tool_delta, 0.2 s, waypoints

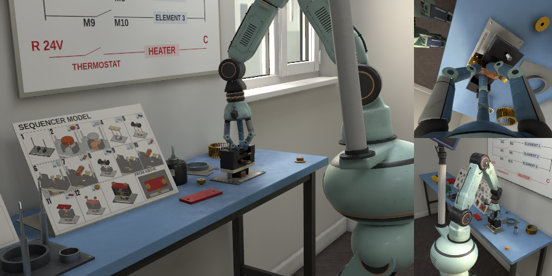R 98 341 1590, 8 99 -7, -78 11 62, 13, tips 0 -13 145, 13 7 145, -13 8 146. Base. Camera 445, -1 19 98, 100 4 0

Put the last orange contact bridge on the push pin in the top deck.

R500500501500500500487t500512494i481492489m520492489 B500500500
